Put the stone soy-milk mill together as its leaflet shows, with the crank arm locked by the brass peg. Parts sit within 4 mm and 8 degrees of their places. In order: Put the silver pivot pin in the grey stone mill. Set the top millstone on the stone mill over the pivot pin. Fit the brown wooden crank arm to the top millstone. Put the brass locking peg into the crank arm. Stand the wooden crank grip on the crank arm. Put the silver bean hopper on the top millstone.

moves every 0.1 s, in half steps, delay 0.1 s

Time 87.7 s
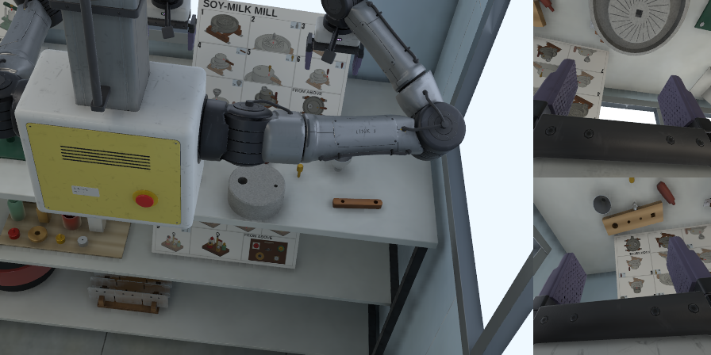C548 R561753561500600500400500508094e607743504 L469759580500600500400500509094e397747595

hold
B500501497
B500503488
B500505475
B500508461
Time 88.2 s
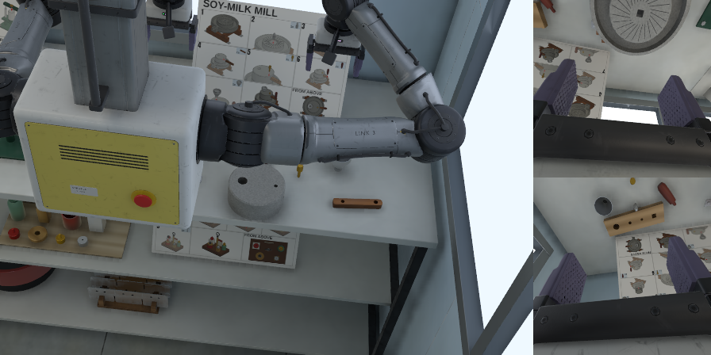C548 R562753557500600500401500511094e607743499 L471758580500600500401500512094e399747597

B500511450
B499514440
B498515432
B497517426
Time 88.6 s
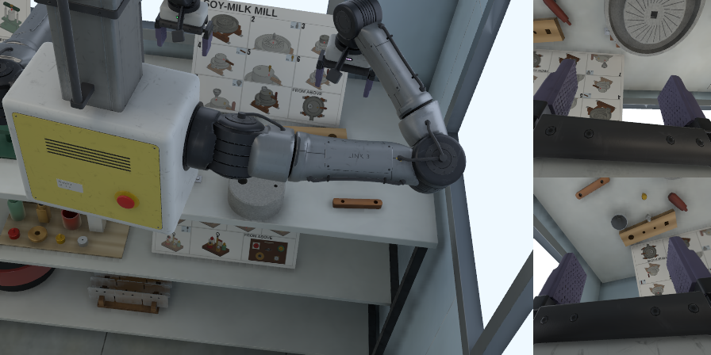C548 R567753539500600500404500528094e602743474 L481759576500600500404500528094e413747605

B497517422
B496518420
B494517421
B493516423
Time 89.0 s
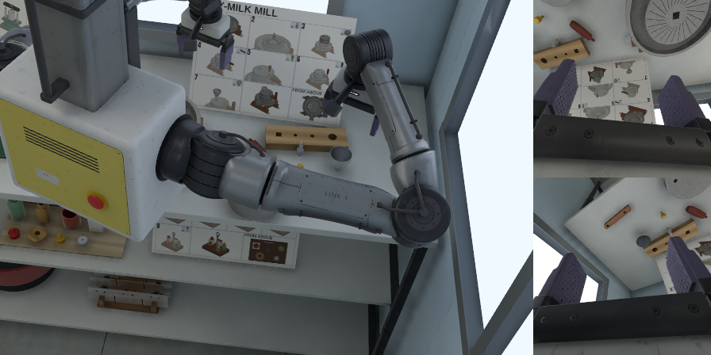C548 R569753511500600500413500549094e587743440 L493758567500600500413500549094e433747610

B493515427
B493513434
B494511443
B495509454
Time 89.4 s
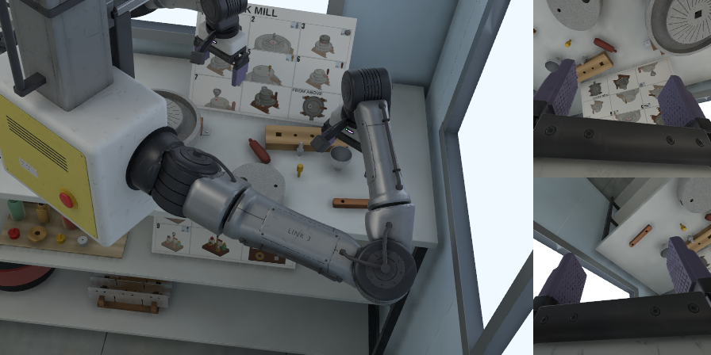C548 R565753489500600500423500563094e573743419 L501759557500600500423500564094e447747610

B495506466
B496503478
hold
hold
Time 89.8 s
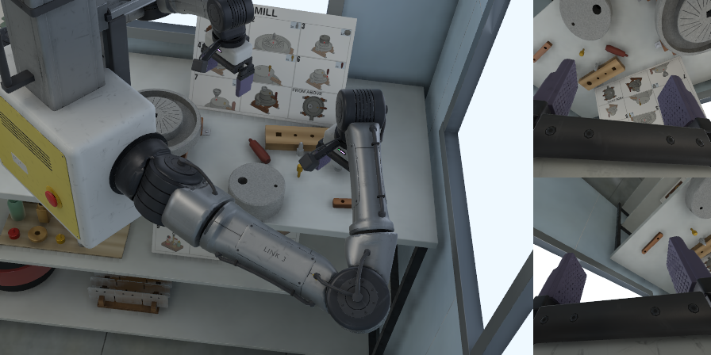C548 R562753477500600500429500570094e562743405 L504759551500600500429500570094e457747609

hold
hold
hold
hold
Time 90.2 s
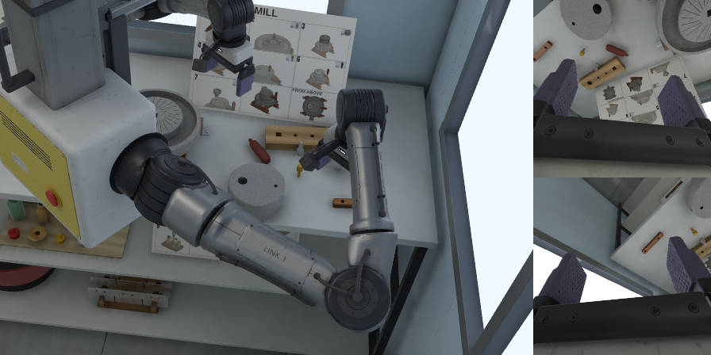C548 R562753478500600500428500570094e562743405 L504759551500600500429500570094e457747609

hold
L516522507503500497460e494486506
L534548513509500492460e487468513
L552574521513500487460e487452513
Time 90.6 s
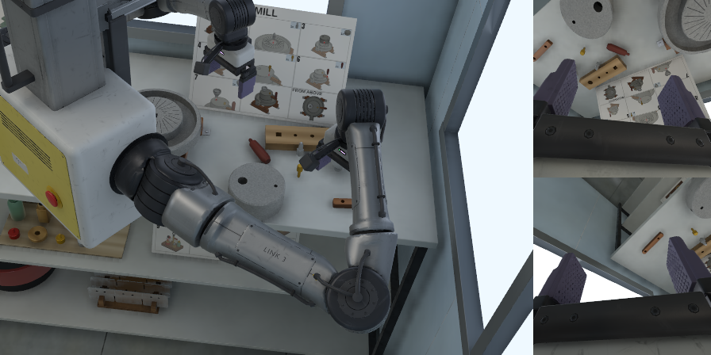C548 R562753478500600500428500570094e562743405 L506762552502600502429500570094e457746609

L561588526513500485500e494454506
L566600530516500484460e504486499
L567604528516500484461e514522488
L565608526514502483500e515548486
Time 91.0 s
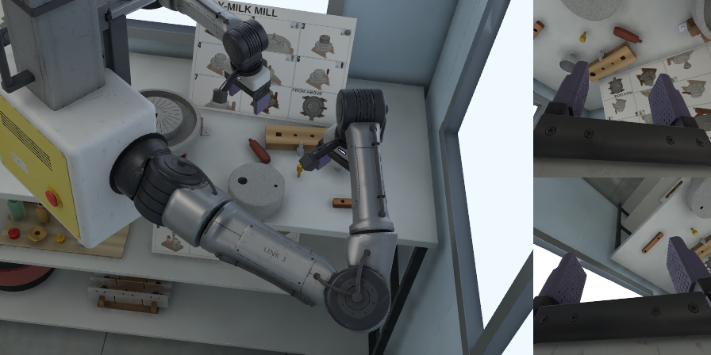C548 R562753478500600500428500570094e562743405 L519780557511599512429499570065e456739610

L561608524514502483500e517564480
L560610524516500484500e516570478
L558612521515500486500e517566474
L556606521513500485500e518554472
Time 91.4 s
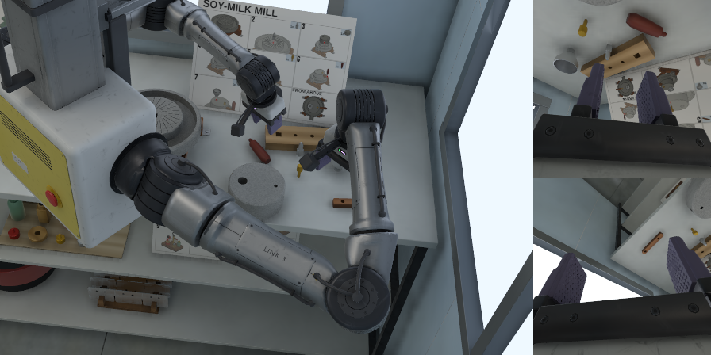C548 R562753478500600500428500570094e561743404 L531803562521595522429499570040e459751606

L553600519511502487500
L539580515510502489500
L526558511507500492500
L515530507
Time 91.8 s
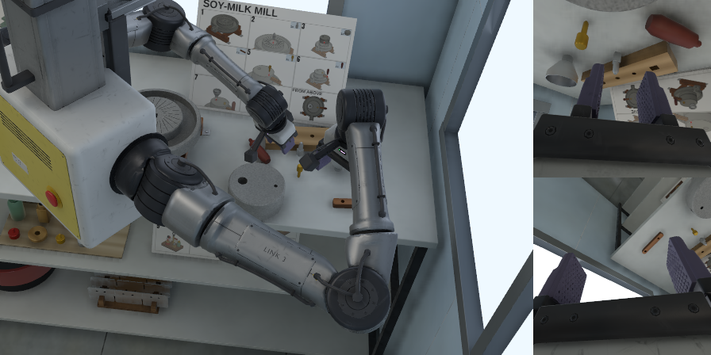C548 R562753478500600500428500570094e561743405 L541823566529591529429500571040e463763600

R500500500 L506510502
hold
hold
hold
L514510515
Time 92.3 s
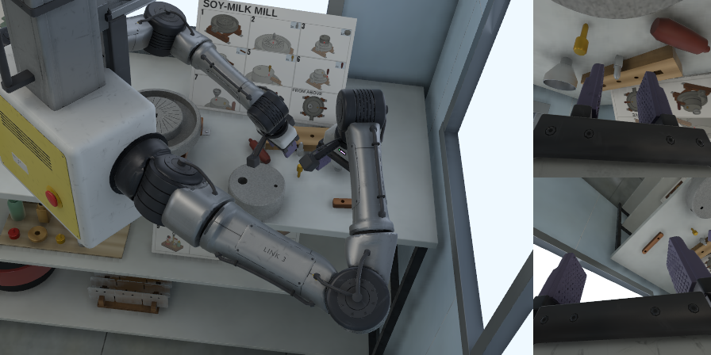C548 R562753478500600500428500570094e561743404 L542824566530591530429500570040e463764599

L531520529
L539526536
L537524535
L532524531e511504485
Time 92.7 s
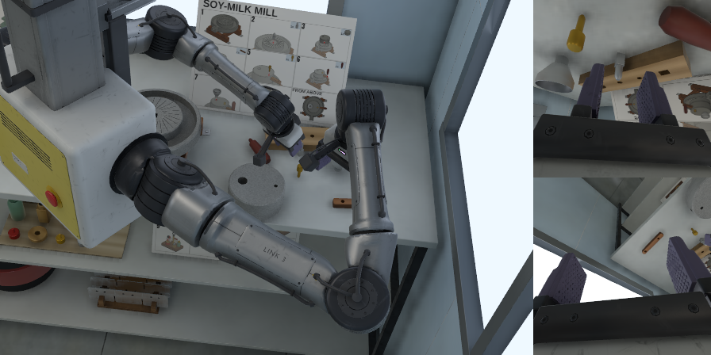C548 R562753478500600500429500570094e561743404 L547827571530591530429500570040e464766597

L527522528
L527518528503500499500
L525520525503500499486
L524518523
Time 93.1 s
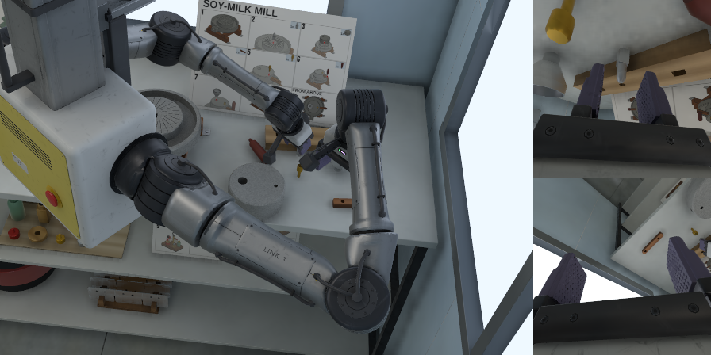C548 R562753478500600500428500570094e561743404 L553832577530591530429500570040e467767594

L520516521
L513510513
L504504506
hold
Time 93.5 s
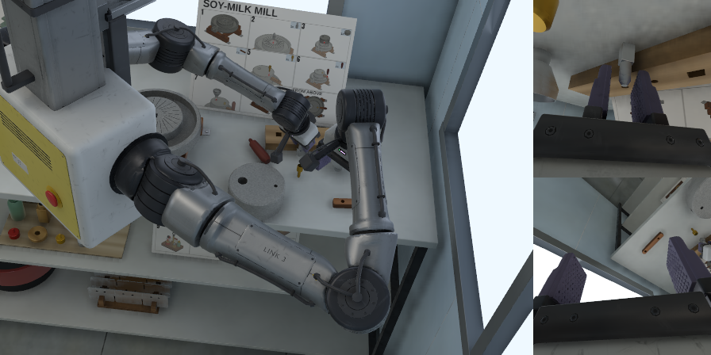C548 R562753478500600500428500570094e561743404 L557835582530590531429500570026e469769590

L500498500500500500474
hold
L500500500
hold
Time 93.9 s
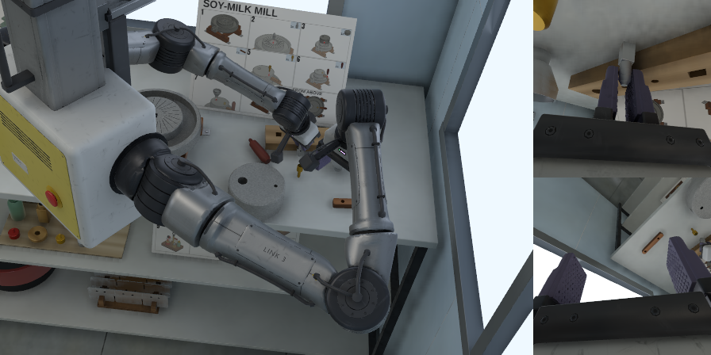C548 R562753478500600500428500570094e561743404 L557835582530590531429500570011e469769590

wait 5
L499500502
hold
hold
hold
L500476500
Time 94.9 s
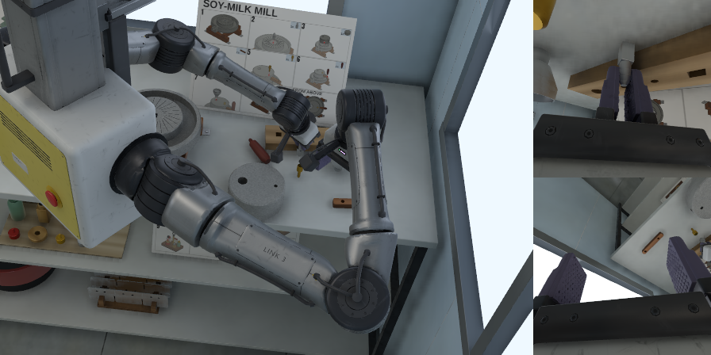C548 R562753478500600500428500570094e561743404 L557835582530590531429500570011e469769590

L498450499500502500500
L485436499500512500500e486460537
L467440498500524500500e467458555
L439444495499544502500e437462576
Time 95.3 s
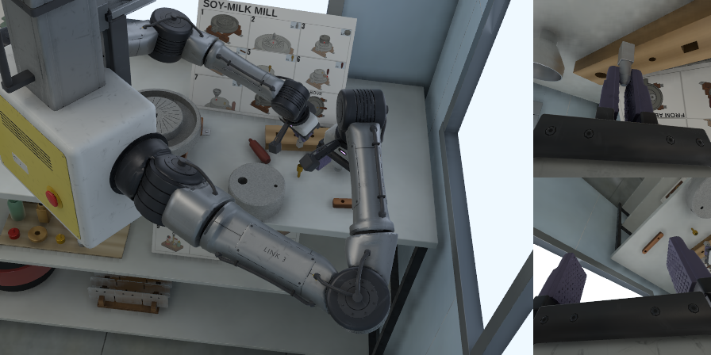C548 R562753478500600500428500570094e561743404 L555825581532590529433500574011e467765594

L413446490497562501500e416458590
L396448491500574500500
L388452489499578502500
L387454486499580502500
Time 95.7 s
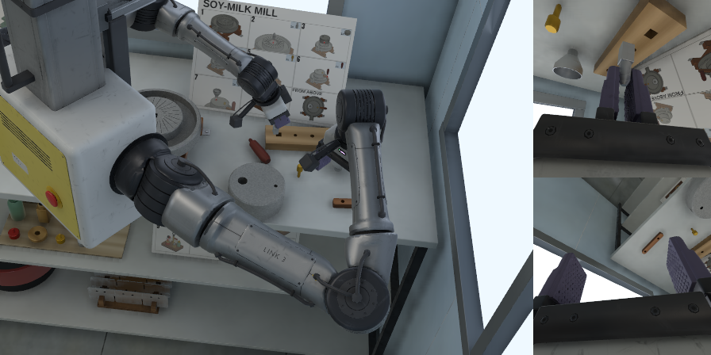C548 R562753478500600500428500570094e561743404 L534813579542590510478499598011e446754616

L385456486497580501500
L382460487497580501500e393456549
L380464486499582502500e397454540
L380468486500584500500
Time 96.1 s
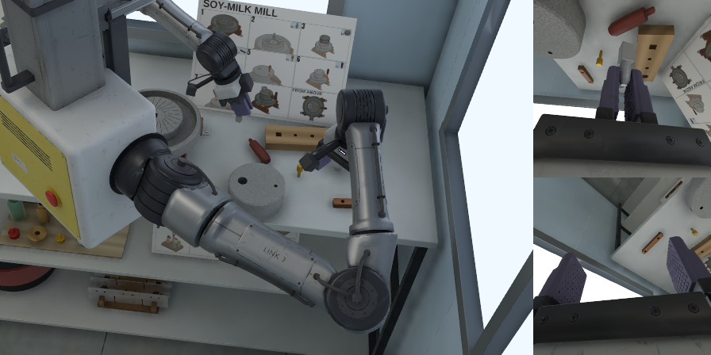C548 R562753478500600500429500570094e561743404 L513805577541591489527500596011e430748624

L378470486498584499500
L376476487497584501500
L375480489499584502500
L375484489499584502500
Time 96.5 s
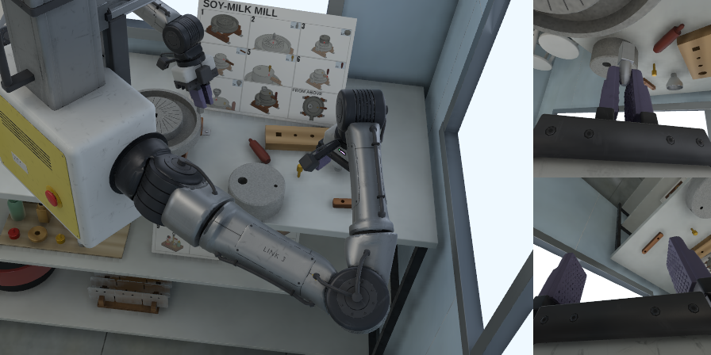C548 R562753478500600500428500570094e561743404 L488799574528591468576500565011e408742629

L379486490499580502500
L397492492497568501500
L420500493498554499500e453498497
L455514496500532500500e480500498
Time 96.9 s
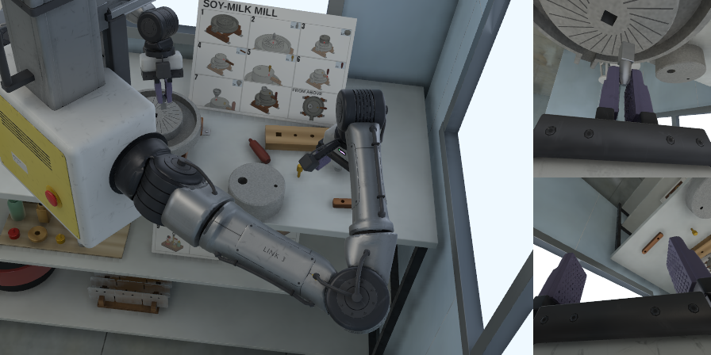C548 R562753478500600500428500570094e561743404 L463797572506590458599500514011e389741630

L479522499502514501500
L496518501499504502500
hold
L500502500500500500500
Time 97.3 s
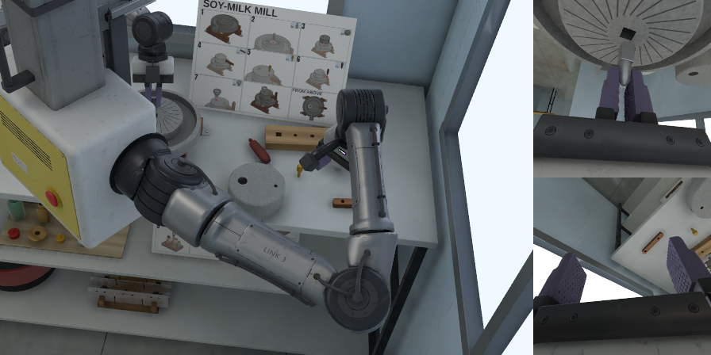C548 R562753478500600500428500570094e561743404 L461800572503590457600501508011e389742630

hold
hold
hold
L499506502
L499514504501498498500
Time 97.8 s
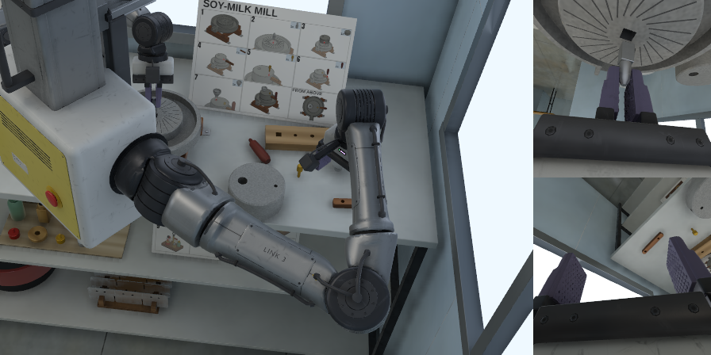C548 R562753478500600500428500570094e561743404 L461801572503591458600500508011e389742630

L499522504
L499524502500498500500
L500516500
hold
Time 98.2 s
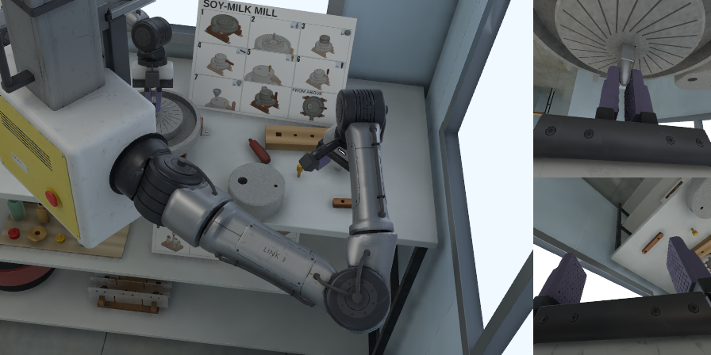C548 R562753477500600500429500570094e561743404 L461805573504591458600500509011e388744629

L500500500
hold
L500502500
L500508500
L500516500
L500520500
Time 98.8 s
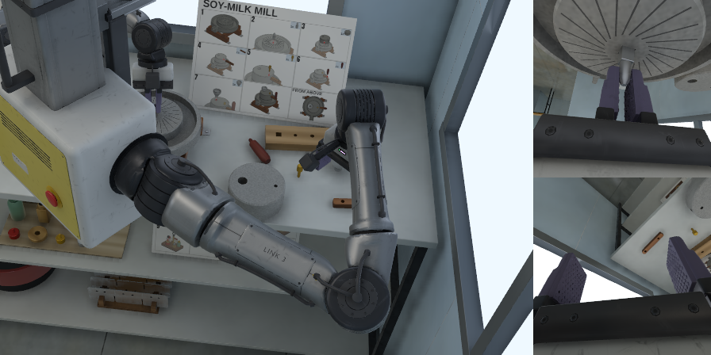C548 R562753478500600500428500570094e561743404 L461806573504591458600500509011e389745629

L500518500
L500510500
L500504500
hold
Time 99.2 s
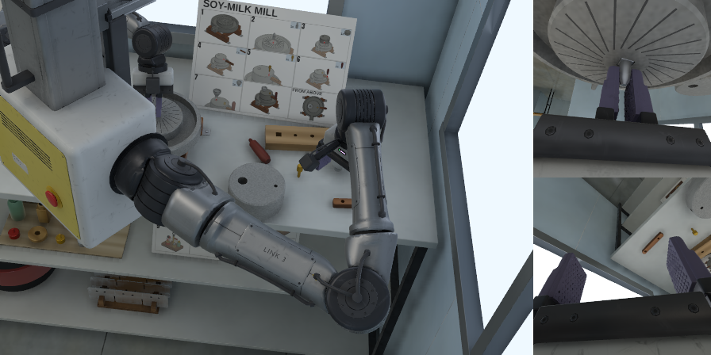C548 R562753478500600500428500570094e561743404 L461809573504591458600500509011e389747629

hold
L500500500500500500515
hold
hold
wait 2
